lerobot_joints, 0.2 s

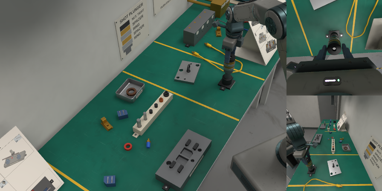R joints -16 26 -24 100 13 56 134, 561 -25 169, 1 1 -100, 53 -85 0, 50. Torso joints 477. Base. Camera -353 720 1117, 66 -23 -72, -40 -91 -8
{"j1.pos": -15.7, "j2.pos": 25.9, "j3.pos": -24.4, "j4.pos": 100.3, "j5.pos": 12.9, "j6.pos": 56.2, "j7.pos": 134.2, "grip.pos": 46, "t1.pos": 477.1, "forward.pos": 0.0, "left.pos": 0.0, "turn_left.pos": 0.0}

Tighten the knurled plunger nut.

{"j1.pos": -15.8, "j2.pos": 26.0, "j3.pos": -24.6, "j4.pos": 100.1, "j5.pos": 13.1, "j6.pos": 56.3, "j7.pos": 134.9, "grip.pos": 56, "t1.pos": 477.1, "forward.pos": -0.1, "left.pos": 0.0, "turn_left.pos": 0.0}
